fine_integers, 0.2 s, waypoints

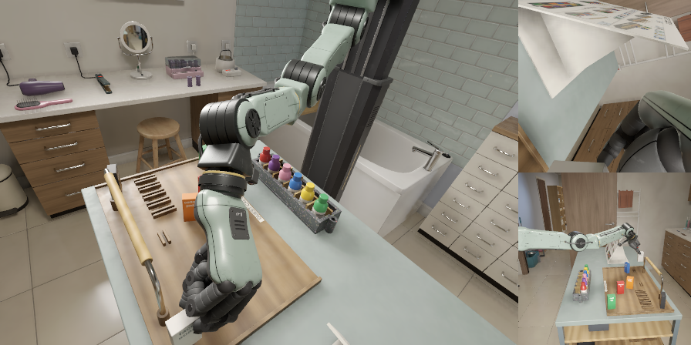R 889 397 152, 59 -4 -81, 7 100 0, 7, tips 20 38 148, 21 75 150, 8 54 76, -14 51 67. Base. Camera 966 550 527, -57 -55 -61, -75 65 12
88872,39692,15235,853,25104,-327,722,1972,3818,14844,2088,7455,14976,848,5445,7566,-1364,5133,6724,0,0,0

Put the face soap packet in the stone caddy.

88882,39705,16814,851,25109,-336,0,2055,4721,14650,2174,6597,14744,843,5363,7627,-1359,5050,6775,0,-2,3
